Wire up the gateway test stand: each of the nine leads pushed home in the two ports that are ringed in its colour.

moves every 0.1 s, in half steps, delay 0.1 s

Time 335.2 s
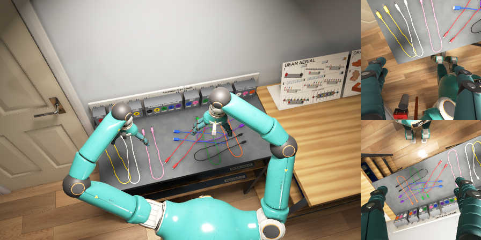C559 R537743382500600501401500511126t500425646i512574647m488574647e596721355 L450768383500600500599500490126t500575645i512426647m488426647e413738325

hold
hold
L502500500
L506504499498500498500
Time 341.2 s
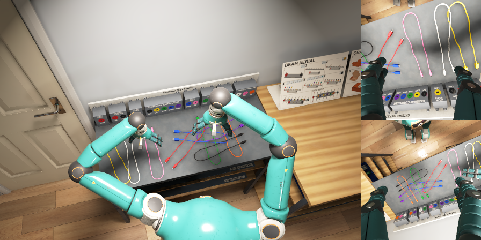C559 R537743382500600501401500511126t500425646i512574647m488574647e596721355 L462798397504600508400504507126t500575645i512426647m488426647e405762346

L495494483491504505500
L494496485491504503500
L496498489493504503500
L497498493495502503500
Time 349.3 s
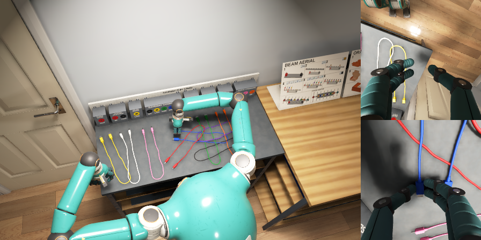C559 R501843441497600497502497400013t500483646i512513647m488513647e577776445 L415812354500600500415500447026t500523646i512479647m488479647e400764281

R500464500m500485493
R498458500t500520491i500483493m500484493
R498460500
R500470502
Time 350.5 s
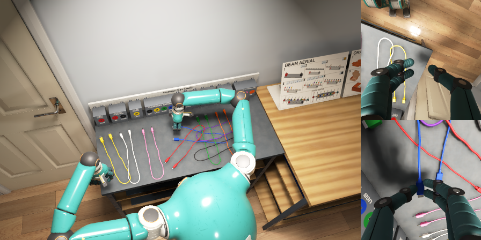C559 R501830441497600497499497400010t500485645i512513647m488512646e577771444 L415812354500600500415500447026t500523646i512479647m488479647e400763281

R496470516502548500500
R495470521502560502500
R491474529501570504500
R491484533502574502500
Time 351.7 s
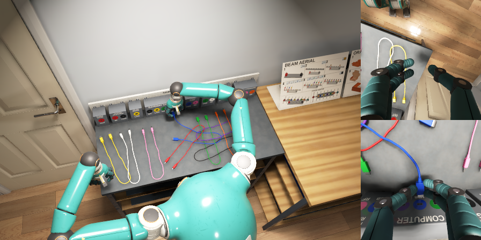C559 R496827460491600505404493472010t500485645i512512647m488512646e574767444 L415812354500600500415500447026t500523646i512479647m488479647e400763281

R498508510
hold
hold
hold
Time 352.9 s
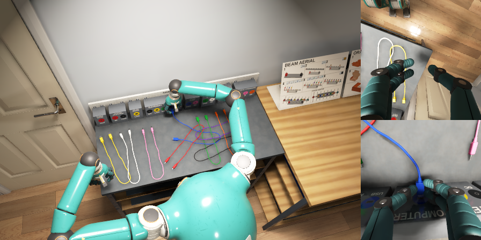C559 R494829467491599506404492475010t500485645i512512647m488512646e571770444 L415812354500600500415500447026t500523646i512479647m488479647e400763281

R498500514
R498500514
hold
hold
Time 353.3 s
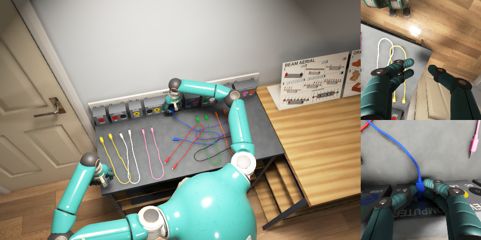C559 R494829468491599505404493474010t500485645i512512647m488512646e570770444 L415812354500600500415500447026t500523646i512479647m488479647e400763281

R498500512t500520490i500482491m500483493
R498500514t500521490i500481491
R498500514t500522489m500482492
Ri500481491
hold
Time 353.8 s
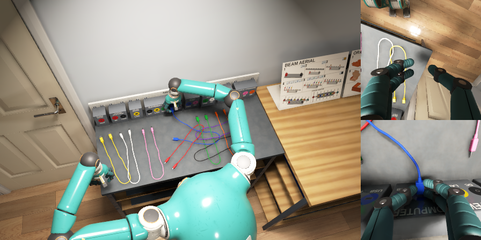C559 R494829469491599505404493474010t500485645i512512646m488512646e569770444 L415812354500600500415500447026t500523646i512479647m488479647e400763281

hold
R499500506t500512495i500490496m500491496
R500500502t500501500i500499500m500499500
R500500502t500499500i500501500m500501500
R500500502500498500500t500498500i500503500m500503500
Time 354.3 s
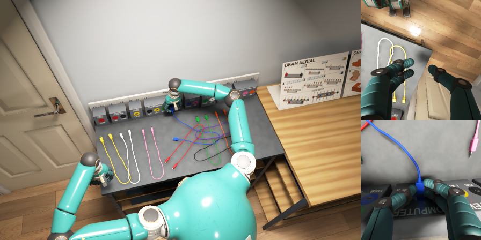C559 R494829469491599506404493475012t500484645i512513647m488513647e570770444 L415812354500600500415500447026t500523646i512479647m488479647e400763281

R503504496497488495500t500497500i500503500m500503500
R503508492493480491500m500503500
R503506494i500502500
R503502496498496498500i500502500m500502500
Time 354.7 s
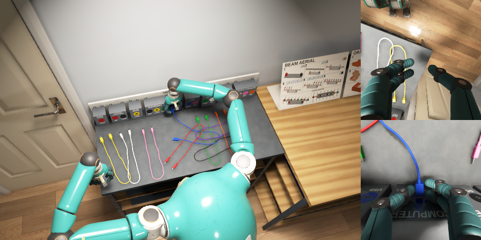C559 R494830468495600502406496466018t500480645i512516647m488516647e568771444 L415812354500600500415500447026t500523646i512479647m488479647e400763281

Ri500503500m500502500
Rt500504500i500496500m500496500
Rt500505500m500495500
Rt500505500i500495500m500495500
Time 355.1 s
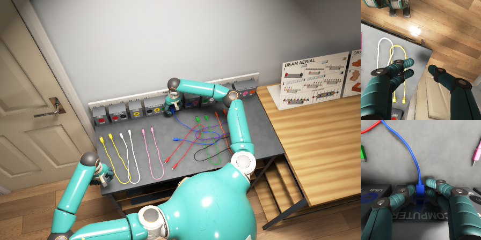C559 R495830467495600502406496465017t500482645i512516647m488516647e568771444 L415812354500600500415500447026t500523646i512479647m488479647e400763281

Rt500502499i500499499m500499499
Rt500511495i500492496m500492496
Rt500520490i500485493m500485493
Rt500524487i500482492m500481491
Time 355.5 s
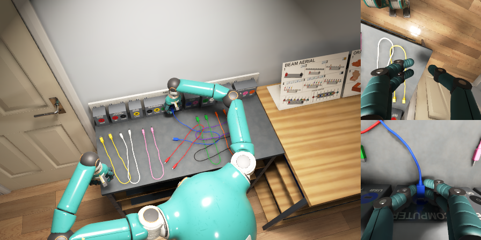C559 R495830467495600502406496465011t500485645i512513646m488513646e568771444 L415812354500600500415500447026t500523646i512479647m488479647e400763281

Rm500481491
R500498502t500518492i500487495m500485494
R501498508t500515493i500489496m500486495
R502498512t500517492i500487495m500485494
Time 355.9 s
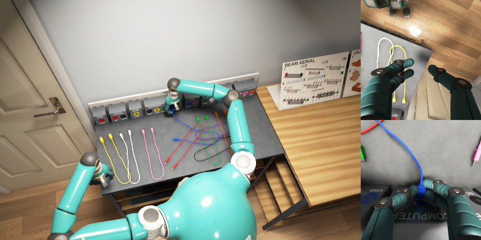C559 R495830467495600502406496465008t500487644i512511645m488513646e568771444 L415812354500600500415500447026t500523646i512479647m488479647e400763281

R501500516t500519491i500485494m500483493
R501500520t500522488i500483492m500480491
R499500522t500523488i500481492m500479491
R498500524
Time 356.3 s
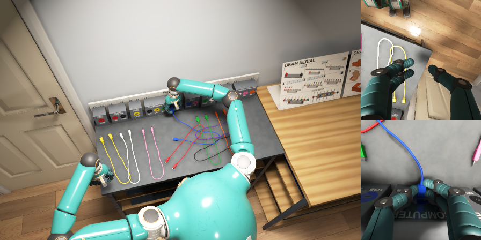C559 R495830468495600501407496465008t500488644i512512646m488513646e568771444 L415812354500600500415500447026t500523646i512479647m488479647e400763281

hold
hold
R500500510t500522488i500482492m500480491
R499500504t500515493i500488495m500486494
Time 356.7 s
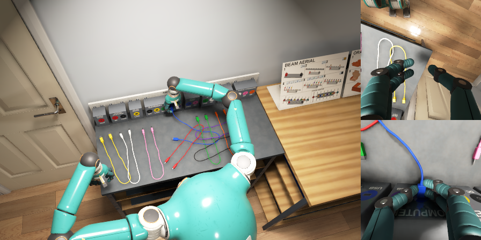C559 R494830469495600501407496465008t500488644i512512646m488513646e567771444 L415812354500600500415500447026t500523646i512479647m488479647e400763281

R500500502t500502499i500500499m500498498
R500500502t500492501i500508501m500506500
Rt500491501i500509501m500507500
R500498502t500491501i500510501m500507500
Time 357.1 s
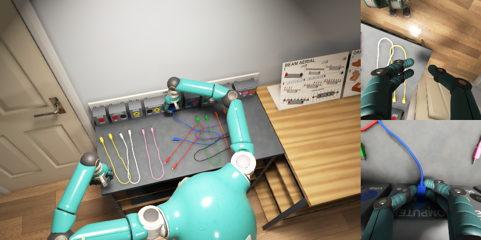C559 R494829469495600502406496465015t500484644i512515646m488516646e568771444 L415812354500600500415500447026t500523646i512479647m488479647e400763281

R501492496t500496501i500505501m500504501
R502482488i500501500m500501500e505480497
R507466481t500501500e511472496
R516452476m500499500
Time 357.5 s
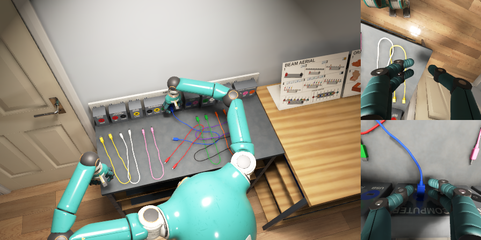C559 R495827467495600502406496465027t500478646i512521647m488521646e568769444 L415812354500600500415500447026t500523646i512479647m488479647e400763281

R540446476500502500500
R568450482500504500500
R592470496500506500500
R604496510498508498500
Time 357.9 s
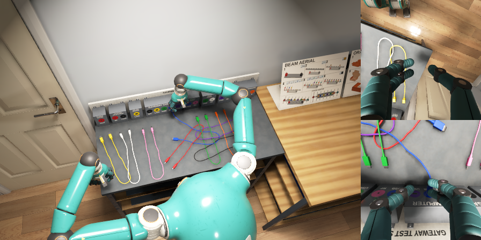C559 R506816463494600503406496467025t500478645i512521647m488520647e578763443 L415812354500600500415500447026t500523646i512479647m488479647e400763281

R611514517498508498500
R606522519500508500500
R599530515500508500500e581502474
R589538512500506498500
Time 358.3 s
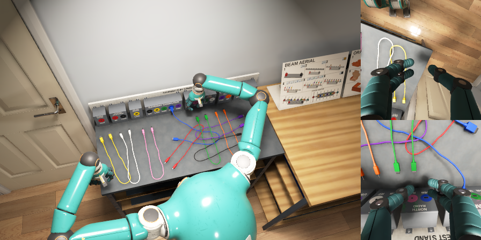C559 R529819467495600503404496473025t500478645i512521647m488520647e599764439 L415812354500600500415500447026t500523646i512479647m488479647e400763281

R569542509500504498500
R550544504
R532534501
R518522499
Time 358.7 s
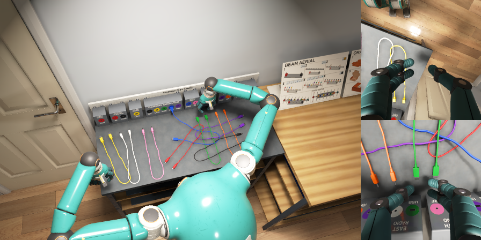C559 R543828468496600504403497476025t500478645i512521647m488520647e611766434 L415812354500600500415500447026t500523646i512479647m488479647e400763281

R508510499
hold
hold
R500508498
R503516496498498500500
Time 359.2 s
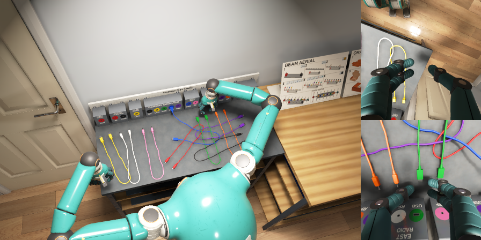C559 R545830468496600504403497476025t500478645i512521647m488520647e613766433 L415812354500600500415500447026t500523646i512479647m488479647e400763281

R503528492498492502500
R504536490498488502500
R505542491498490500500
R503542492498494500500
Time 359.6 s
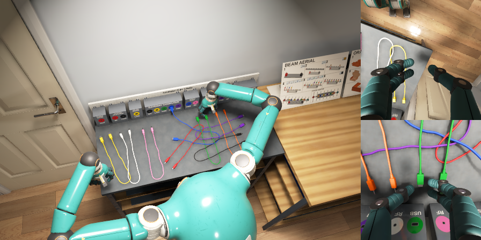C559 R545836466496600502404496471025t500478645i512521647m488520647e614768433 L415812354500600500415500447026t500523646i512479647m488479647e400763281

R501532496
R500520498500498500500
R500510500
hold
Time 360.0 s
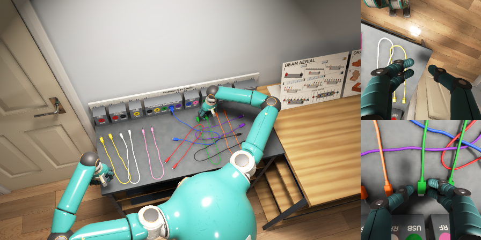C559 R546843465496600501405496468025t500478645i512521647m488520647e614770434 L415812354500600500415500447026t500523646i512479647m488479647e400763281

hold
R500506500t500503500i500496500m500496500
R498508500t500509500i500495500m500495500
Rt500504501i500495500m500495500
Rt500504500i500495500m500495500
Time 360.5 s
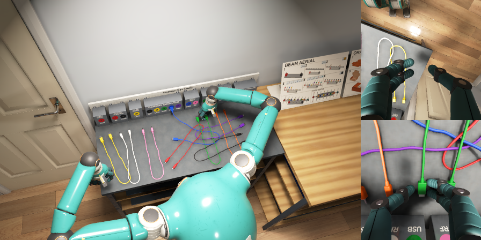C559 R546843466496600501405497468021t500481645i512518647m488518647e614770434 L415812354500600500415500447026t500523646i512479647m488479647e400763281

Rt500504500i500495500m500495500
Rt500505500i500495500
R498502498t500503499i500497499m500498499
R496494497t500511495i500492496m500492496
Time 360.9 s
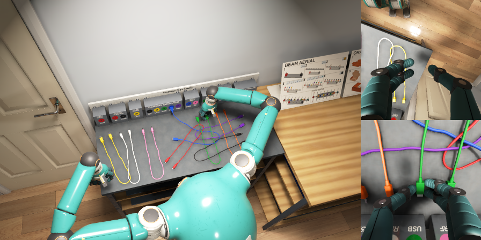C559 R546843466497600502405497468014t500483646i512514647m488513647e614770434 L415812354500600500415500447026t500523646i512479647m488479647e400763281

R498480500t500519491i500486494m500487494
R498464502t500520490i500485493m500485493
R500458500t500520491i500484494
R500460500t500519491i500484493e503484494
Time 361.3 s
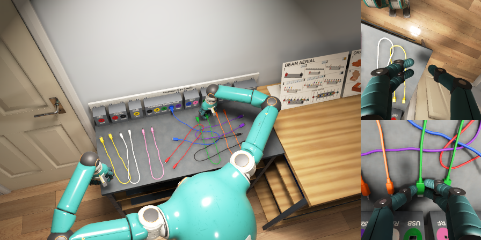C559 R545839465496600501405496468011t500485645i512513646m488512646e614769434 L415812354500600500415500447026t500523646i512479647m488479647e400763281

R500470500m500485494e503484494
R500480500
R500490500
hold
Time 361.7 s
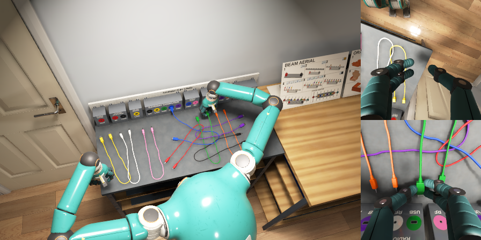C559 R546832465496600501405496468010t500485645i512513646m488512646e614766433 L415812354500600500415500447026t500523646i512479647m488479647e400763281

hold
R500492498
R503482494502500500500
R503466492504500501500
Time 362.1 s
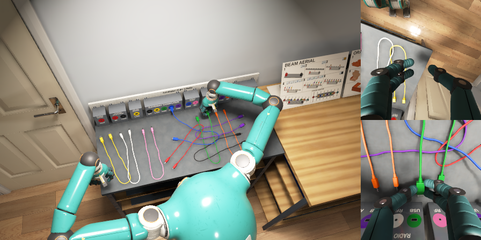C559 R546830465496600501405496468010t500485645i512513646m488512646e615766433 L415812354500600500415500447026t500523646i512479647m488479647e400763281

R505458495506502503500
R503470517510504504500
R502492539512504502500
R499514546508504501500
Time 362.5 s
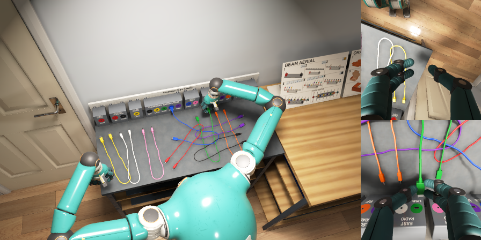C559 R547824467494600507405497469010t500485645i512513646m488512646e617764431 L415812354500600500415500447026t500523646i512479647m488479647e400763281

R496528542506502501500
R495528530
R499518520
R498508510
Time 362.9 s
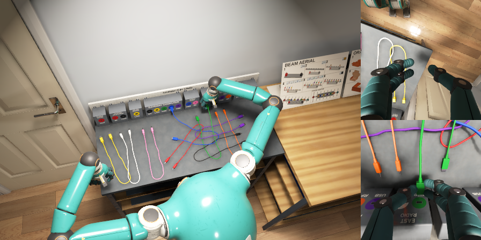C559 R546828475494599511405497470010t500485645i512513646m488512646e614766433 L415812354500600500415500447026t500523646i512479647m488479647e400763281

hold
R500500500
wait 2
R501500504500502500500
R500500510
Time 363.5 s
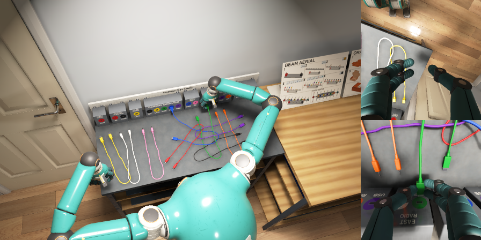C559 R546829476493599511405497470010t500485645i512513646m488512646e614767433 L415812354500600500415500447026t500523646i512479647m488479647e400763281

R500500512
R498500512
R498500512
R496500512
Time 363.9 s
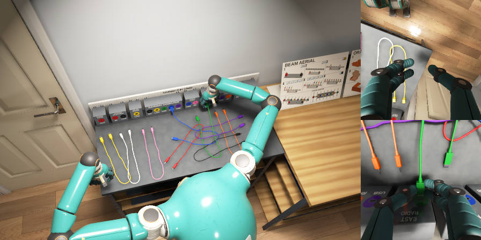C559 R546829478494599511404497471010t500485645i512513646m488512646e613767434 L415812354500600500415500447026t500523646i512479647m488479647e400763281

R496500514
R496500514
R498500512
R498500512
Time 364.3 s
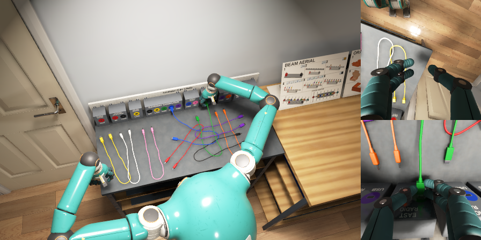C559 R545829481494599511404497471010t500485645i512513646m488512646e611768435 L415812354500600500415500447026t500523646i512479647m488479647e400763281

R498500510
hold
R499500508
hold
Rt500514494i500488495m500488495
R499500504t500505499i500496499m500496499
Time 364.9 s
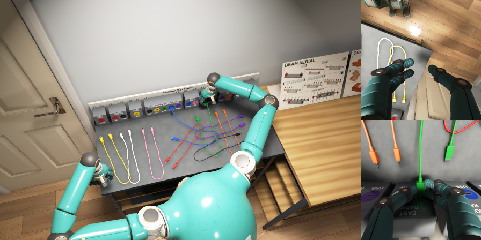C559 R545829481494599510404497471010t500485645i512513646m488512646e610768435 L415812354500600500415500447026t500523646i512479647m488479647e400763281

R500500500t500499500i500501500m500501500
Rt500498500i500502500m500502500
R502502500498500500500t500497500i500503500m500503500
R503502496490494496500
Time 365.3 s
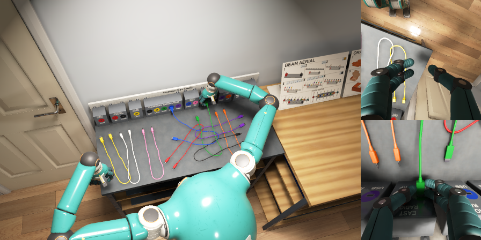C559 R545829481494599511404497471015t500483645i512515647m488514646e611768435 L415812354500600500415500447026t500523646i512479647m488479647e400763281

R503504492483488495500t500499500m500502500e483498507
R503504494486490498500i500502500m500503500
hold
Rt500499500
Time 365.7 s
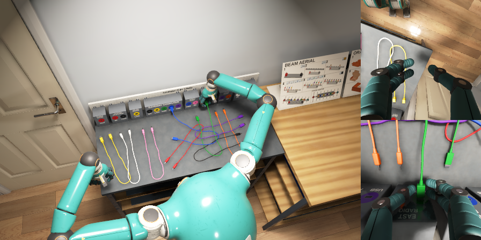C559 R546830480495600501406496465019t500482645i512518647m488517646e608768436 L415812354500600500415500447026t500523646i512479647m488479647e400763281

Rt500503500i500496500m500496500
Rt500504500i500495500
R500500500i500495500m500495500
Rt500504500i500496500m500496500
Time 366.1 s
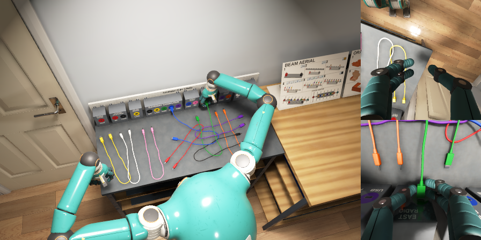C559 R546830480495600501406496465014t500484645i512515647m488515647e608768436 L415812354500600500415500447026t500523646i512479647m488479647e400763281

Rt500508497i500494498m500494498
Rt500515493i500489495m500489495
Rt500516492i500487494m500487494
Rt500516493m500486494
Rt500516493i500487495
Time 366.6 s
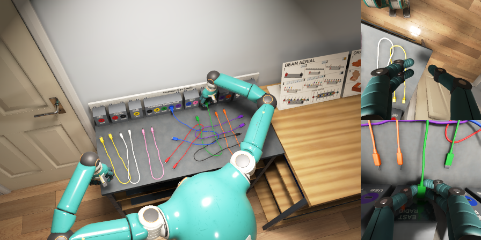C559 R546830480495600501406496465009t500487644i512512646m488513646e608768436 L415812354500600500415500447026t500523646i512479647m488479647e400763281

R503498509t500517492i500486495m500485494
R503500517t500518492
R501500520t500518491i500485494m500484493
R499500520t500519490i500483492m500482492
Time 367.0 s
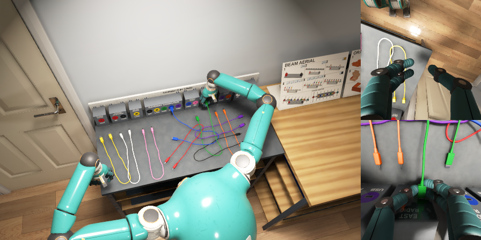C559 R546830481495600501406496465008t500488644i512513646m488514647e608768436 L415812354500600500415500447026t500523646i512479647m488479647e400763281

R499500518
Rt500518491i500484493m500482493
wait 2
R501500508t500515493i500486494m500485494
R501500504t500505497i500495497m500493497
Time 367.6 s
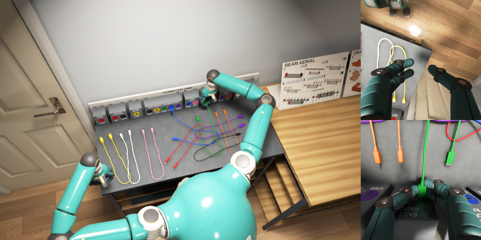C559 R546830481496600500407496465008t500488644i512513646m488514647e607768437 L415812354500600500415500447026t500523646i512479647m488479647e400763281

R500500502t500494500i500504499m500503499
R500500500t500491501i500508500m500506500
Rt500490502i500508501m500506500
R500498500t500494501i500507501m500505500
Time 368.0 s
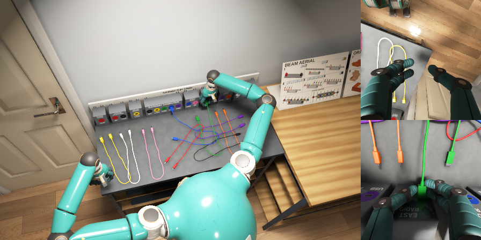C559 R546830481495600501406496465016t500484644i512516646m488517646e608768437 L415812354500600500415500447026t500523646i512479647m488479647e400763281

R501492496500500498500t500498500i500502500m500502500
R502482490
R501464480i500499500
R496450471
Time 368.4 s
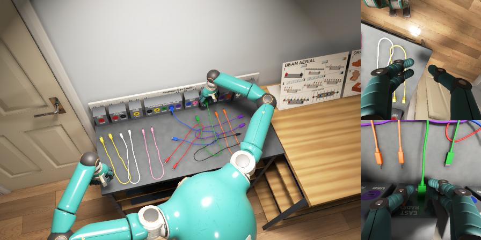C559 R546828480496600502406497465026t500478645i512521646m488521646e608767436 L415812354500600500415500447026t500523646i512479647m488479647e400763281

R477446464500506500500
R456450461500510500500
R442472469500510500500
R442492481500508500500e461492514
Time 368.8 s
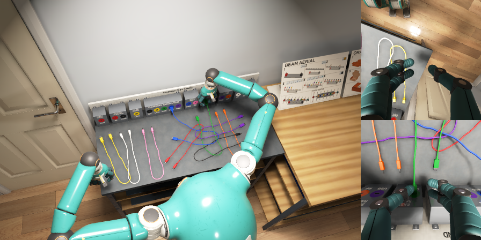C559 R541817473496600502405497469026t500478645i512521646m488521646e608764435 L415812354500600500415500447026t500523646i512479647m488479647e400763281

R457504491500506498500
R472502496
R486502498500502500500
hold
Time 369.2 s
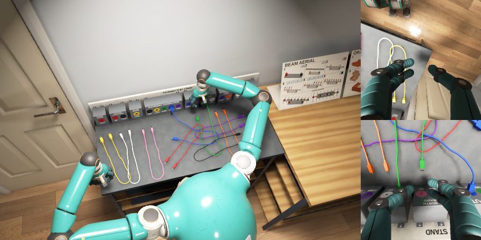C559 R532816470497600503404498473026t500478645i512521646m488521646e601763438 L415812354500600500415500447026t500523646i512479647m488479647e400764281

hold
hold
R501506494
R504512486500498500500
R505522479500496502500
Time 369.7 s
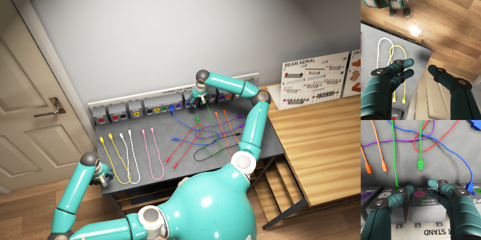C559 R531817469497600503403497474026t500478645i512521646m488521646e601763438 L415812354500600500415500447026t500523646i512479647m488479647e400763281

R506532475500496502500
R506546475498494502500
R505560479498492502500
R504568488500492500500
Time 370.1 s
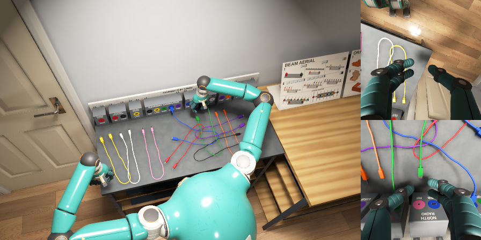C559 R532824464495600502404496471026t500478645i512521646m488521646e604765437 L415812354500600500415500447026t500523646i512479647m488479647e400763281

R501568496
R500560498e495514507
R500548498
R500532500
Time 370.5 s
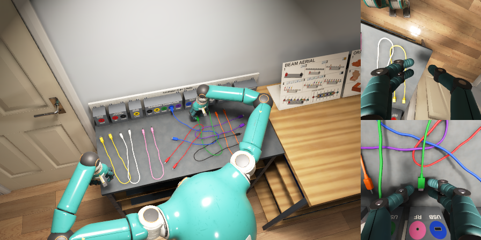C559 R533838463496600502406496467026t500478645i512521646m488521646e605770438 L415812354500600500415500447026t500523646i512479647m488479647e400763281

R500522500
R500512500
R500504500
Rt500500501
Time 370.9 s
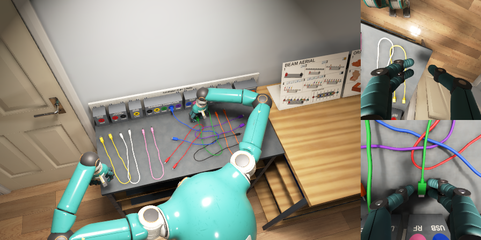C559 R533843463495600502406496467025t500478645i512521646m488521646e604771439 L415812354500600500415500447026t500523646i512479647m488479647e400763281

hold
Rt500502501i500496500m500496500
R500506500t500504500i500495500m500490500
R498508500t500505500m500495500
R498510500498498502500t500505500i500495500m500495500
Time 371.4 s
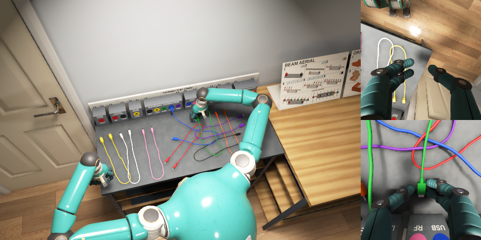C559 R533843463496600502406497467020t500480645i512517647m488516647e604771439 L415812354500600500415500447026t500523646i512479647m488479647e400763281

Rt500505500i500495500m500497500
Rt500505500m500497500
R496508499t500505500i500499500
R496504499500500502500t500508497i500495498m500495498
